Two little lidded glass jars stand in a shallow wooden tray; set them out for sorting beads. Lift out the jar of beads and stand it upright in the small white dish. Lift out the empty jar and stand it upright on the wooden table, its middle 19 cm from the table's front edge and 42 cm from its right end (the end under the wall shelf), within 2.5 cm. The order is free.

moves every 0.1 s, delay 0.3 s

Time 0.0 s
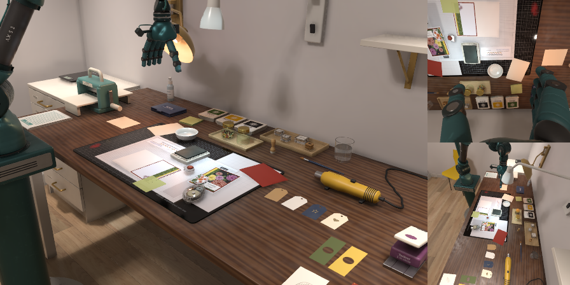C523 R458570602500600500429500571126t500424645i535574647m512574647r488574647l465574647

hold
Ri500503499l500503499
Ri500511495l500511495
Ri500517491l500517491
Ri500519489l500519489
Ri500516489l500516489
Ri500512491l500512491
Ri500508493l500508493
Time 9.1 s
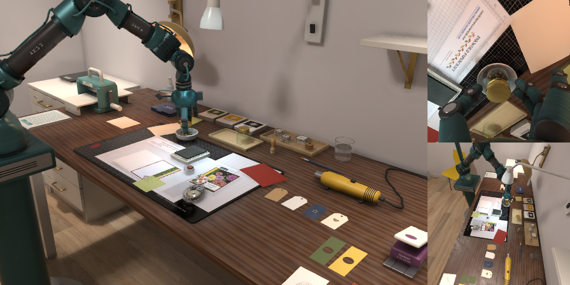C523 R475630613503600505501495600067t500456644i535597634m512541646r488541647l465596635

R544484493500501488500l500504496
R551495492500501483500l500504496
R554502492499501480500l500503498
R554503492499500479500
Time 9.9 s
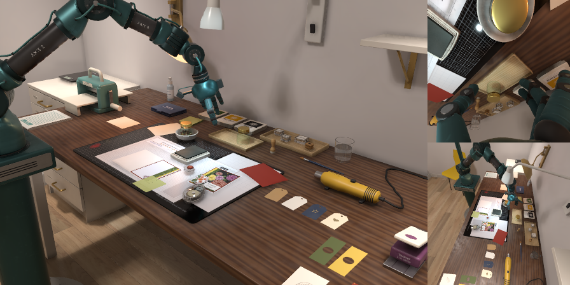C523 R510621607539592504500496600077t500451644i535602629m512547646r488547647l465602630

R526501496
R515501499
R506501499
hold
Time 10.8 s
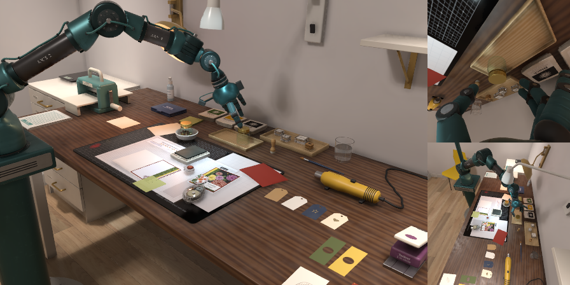C523 R525622604545589503501496600077t500451644i535602629m512547646r488547647l465603629

R508532499t500510500m500489500r500489500
R505527499t500511500m500489500r500488500
R502517500t500511500m500488500r500488500
R501507500t500512500m500488500r500488500
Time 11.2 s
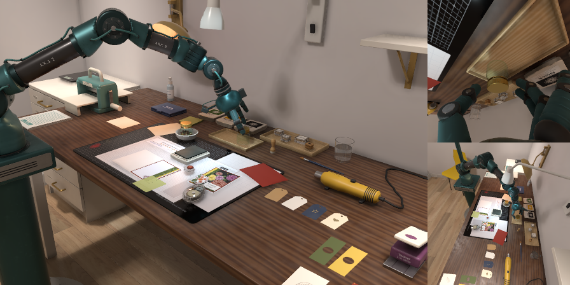C523 R528632604545589503501496600060t500458644i535602629m512537646r488537647l465603629

Rt500512500m500496500r500488500
Rt500503499r500499499l500499501
Rt500508498i500495504m500493498r500495498l500495504
Rt500514496i500494505m500487496r500490496l500494505
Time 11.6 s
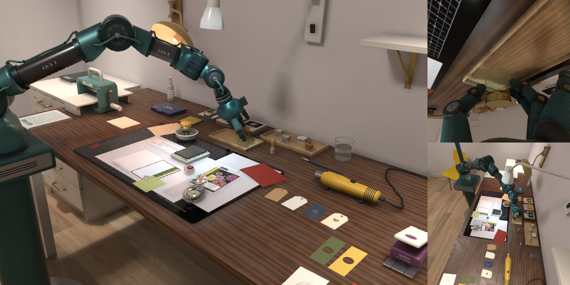C523 R529636604545589503501496600043t500466645i535602629m512529647r488526648l465602629

Rt500515496i500494505r500489497l500494505
Rt500517496i500494505m500486497r500488497l500494505
R500496500i500494505r500488497l500494505
R500487500i500493505l500493505
R500477492i500493504l500493504
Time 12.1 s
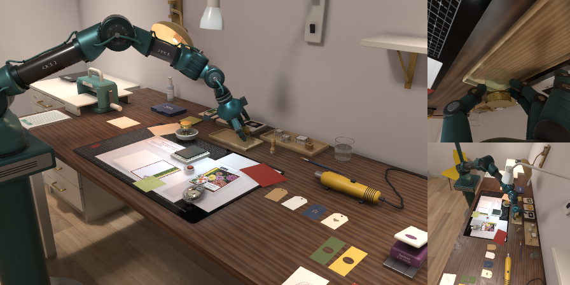C523 R529636604545589503501496600041t500467644i535596634m512528646r488526646l465596634

R500471479
R501475463i500495503l500495503
R501487452i500493504l500493504
R501496444
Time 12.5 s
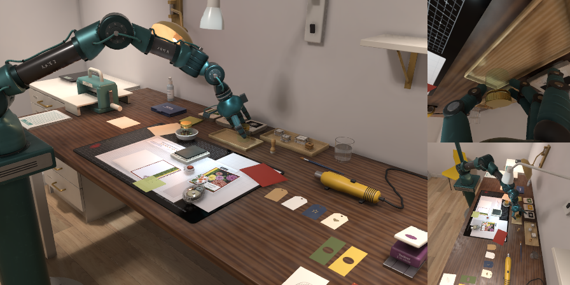C523 R529631602545589503501496600041t500467644i535588640m512528647r488526646l465588640

R501500443
R502499443
R501500443
R501500442
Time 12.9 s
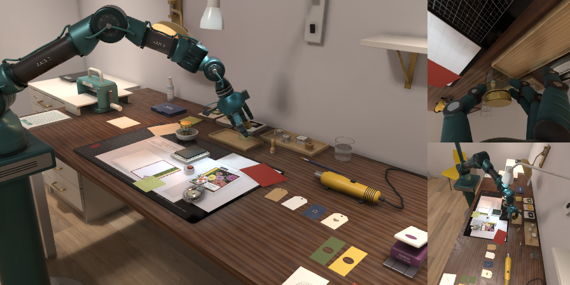C523 R529626580545589503501496600041t500467644i535581644m512528647r488526646l465581644

R501500442
R502500442
R501500443
R501500443
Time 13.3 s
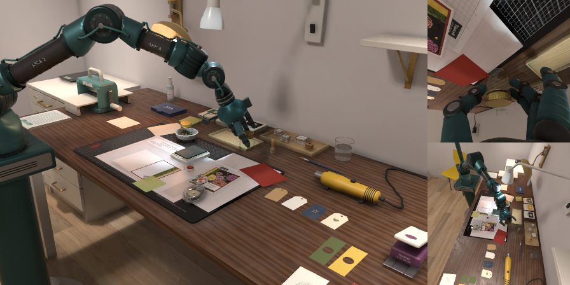C523 R529626557545589503500496600041t500467644i535581644m512528647r488526646l465581644

R501500442
R502500443
R502500442
R501500442
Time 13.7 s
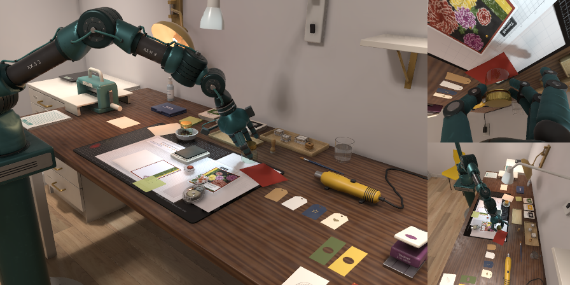C523 R529626537545589503500496600041t500467644i535581644m512528647r488526646l465581644

R501499442
R501500442
R502501443
R501503444
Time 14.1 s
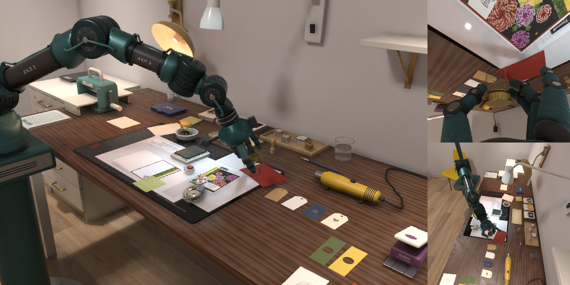C523 R529626514545589503501496600041t500467644i535581644m512528647r488526646l465581644

R501506445
R501510452
R501514463
R501513476
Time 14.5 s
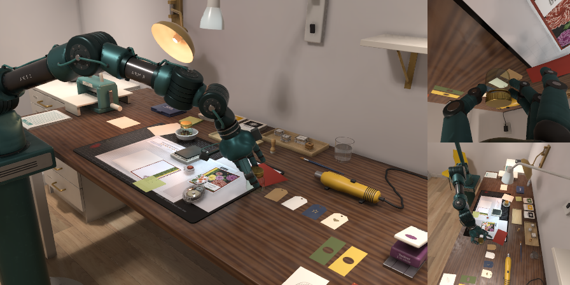C523 R529627488545589503500496600041t500467644i535581644m512528647r488526646l465581644

R501510486
R501506495
hold
hold
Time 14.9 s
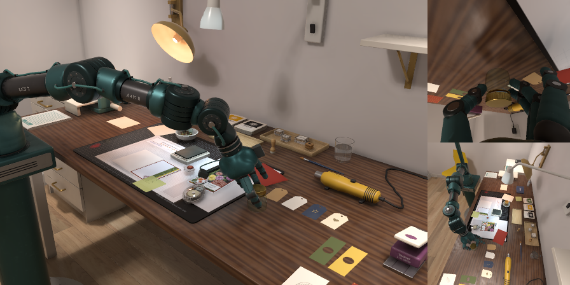C523 R529632477545589503500496600041t500467644i535581644m512528647r488526646l465581644

hold
R500506499499500501500
R500512499
R500515500
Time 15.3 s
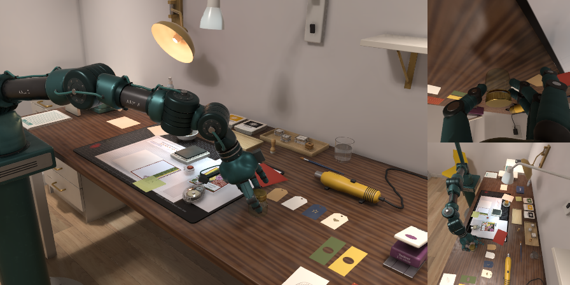C523 R529632477545589503501496600041t500467644i535581644m512528647r488526646l465581644

R500510500
R500506500
hold
hold
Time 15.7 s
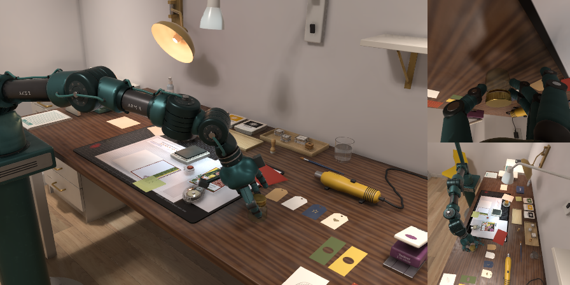C523 R529637476544590502501497600041t500467644i535581644m512528647r488526646l465581644

Rt500512497i500499500m500489497r500491498l500499500
R500500500t500504499m500496499r500497499
Rt500499500i500501500m500501500r500501500l500501500
Ri500501500l500501500
Rt500499500m500501500r500501500
Rt500499500
R500499500t500497500m500503500r500503500
R500497500t500493500i500507496m500508500r500509500l500507496
R500489500t500490500i500512493m500512500r500513500l500512493
R500478500t500488500i500513492m500512500r500514500l500516489
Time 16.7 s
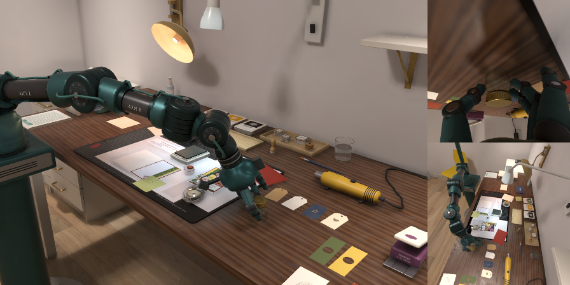C523 R529637476544590502501497600046t500465644i535581644m512530647r488528647l465581644

R495464502t500488500i500511492m500511500r500512500l500514490
R489456504500500501500t500492500i500508494
R480456507t500496500i500508494l500506495
R473464510i500506495
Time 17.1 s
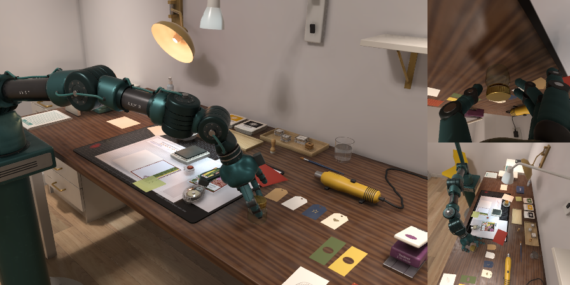C523 R529631476545590502500497600067t500456644i535593637m512542647r488541647l465594636

R471471510
R474478509l500503498
R483487506
Rl500502498
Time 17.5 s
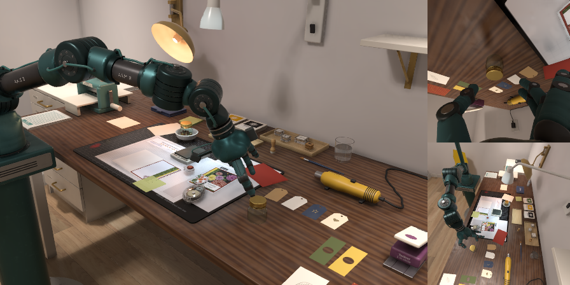C523 R521615480544590502500497600077t500451644i535601631m512547647r488547647l465600631

hold
hold
hold
R500500500
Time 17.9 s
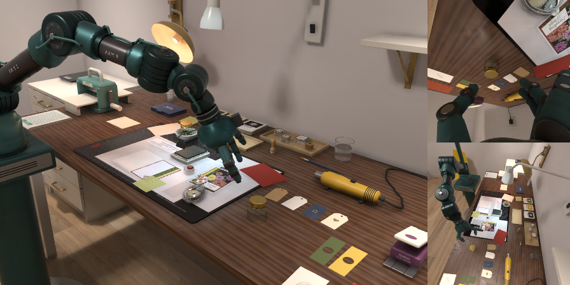C523 R515611482544590502501497600077t500451644i535602630m512547647r488547647l465603629

hold
hold
hold
hold
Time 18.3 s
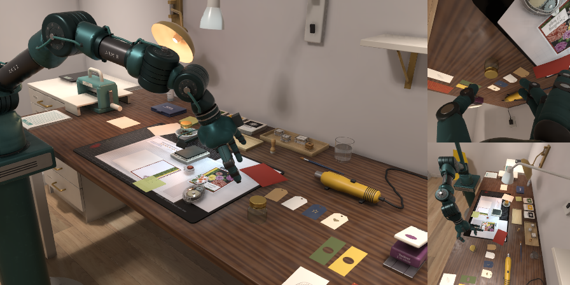C523 R515611482544590502500497600077t500451644i535602630m512547647r488547647l465603629

hold
hold
hold
hold
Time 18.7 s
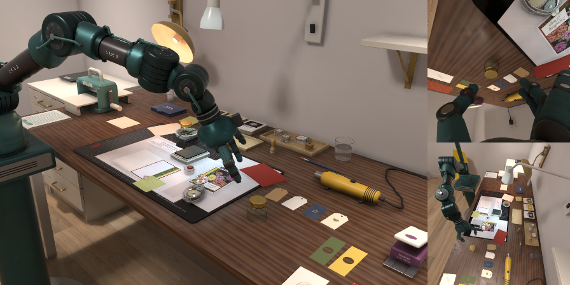C523 R515611482544590502500497600077t500451644i535602630m512547647r488547647l465603629

done
